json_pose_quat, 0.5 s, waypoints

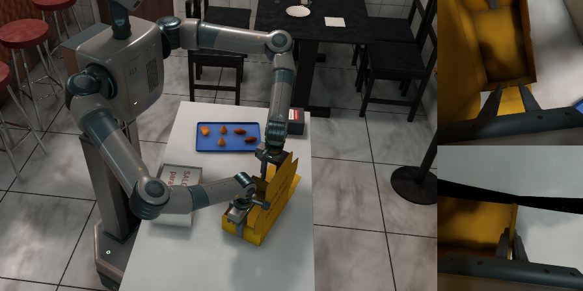R 614 -121 28, 1 0 -100, 0 -100 0, 9. L 607 121 85, -1 0 -100, -100 2 1, 46. Base. Camera 1052 -1014 1371, -38 63 -67, 85 52 0
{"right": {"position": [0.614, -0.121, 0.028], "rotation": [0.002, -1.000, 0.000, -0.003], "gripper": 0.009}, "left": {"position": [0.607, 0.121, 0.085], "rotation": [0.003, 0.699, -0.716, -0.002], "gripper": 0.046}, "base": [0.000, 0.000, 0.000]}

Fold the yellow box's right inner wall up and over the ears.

{"right": {"position": [0.613, -0.120, 0.006], "rotation": [0.004, -1.000, 0.005, -0.002], "gripper": 0.000}, "left": {"position": [0.606, 0.122, 0.073], "rotation": [0.001, 0.699, -0.715, -0.002], "gripper": 0.047}}
